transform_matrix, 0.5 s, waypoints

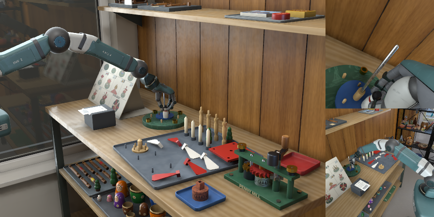R 766 -301 79, 13 12 -99, 80 -60 3, 11, tips 14 33 125, 24 59 126, 6 58 125. Base. Camera -561 -1386 637, 73 61 -31, 63 -78 -3
matrix: 0.587 0.800 0.126 0.766 0.792 -0.600 0.116 -0.301 0.168 0.032 -0.985 0.079; gripper: 0.011; thumb: 0.014 0.033 0.125; index: 0.024 0.059 0.126; middle: 0.006 0.058 0.125
base: 0.000 0.000 0.000

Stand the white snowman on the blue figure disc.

matrix: 0.601 0.789 0.126 0.755 0.781 -0.614 0.113 -0.311 0.167 0.030 -0.985 0.106; gripper: 0.026; thumb: 0.015 0.026 0.124; index: 0.024 0.068 0.125; middle: 0.006 0.066 0.126
